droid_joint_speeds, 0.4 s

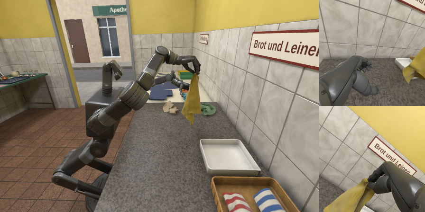R joints 141 27 -86 85 -117 78 -120, 606 -94 413, 58 0 -82, 82 0 58, 0, tips 14 39 125, 22 49 125, 5 50 126, -12 47 122, -28 49 109. L joints 96 55 -65 92 99 -48 47, 617 168 182, 5 -77 -63, -99 3 -11, 60, tips 15 -9 125, 21 -84 126, 4 -84 126, -13 -85 121, -28 -87 109. Torso joints 172. Base. Camera 381 -968 604, 1 91 -41, 100 -3 -3

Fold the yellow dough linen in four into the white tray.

[-0.01, 0.00, 0.00, 0.00, -0.01, -0.01, 0.00, 1.00, 0.000, 0.000, 0.000, 0.000, 0.000, 0.000, 0.000, 0.000, 0.000, 0.000, 0.000, 0.000, 0.000, 0.000, 0.000, 0.01, -0.01, 0.00, 0.00, -0.01, 0.00, 0.02, 0.38, 0.000, 0.000, 0.000, 0.000, 0.000, 0.000, 0.000, 0.000, 0.000, 0.000, 0.000, 0.000, 0.000, 0.000, 0.000, 0.000, 0.000, 0.000, 0.000]
